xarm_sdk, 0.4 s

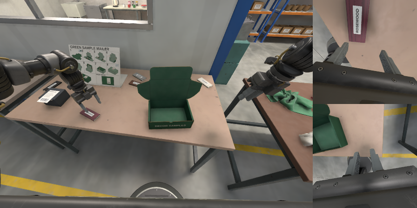R 484 -381 265, 17 17 -97, 3 -98 -17, 26. L 577 401 84, -9 -13 -99, 82 -57 0, 79. Base. Head 1 48. Camera 130 2 609, 67 1 -74, 2 -100 0
right.set_servo_cartesian([483.8, -380.8, 264.7, -169.9, -9.9, -0.3])
right.set_gripper_position(203)
left.set_servo_cartesian([577.3, 401.3, 84.4, 179.9, 9.1, 55.3])
left.set_gripper_position(614)
base.move(0.0, 0.0, 0.0)
head.move(0.9, 48.1)

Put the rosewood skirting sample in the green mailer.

right.set_servo_cartesian([482.8, -381.1, 264.7, -170.0, -9.9, -0.3])
left.set_servo_cartesian([578.0, 452.0, 77.5, 180.0, 11.8, 62.6])
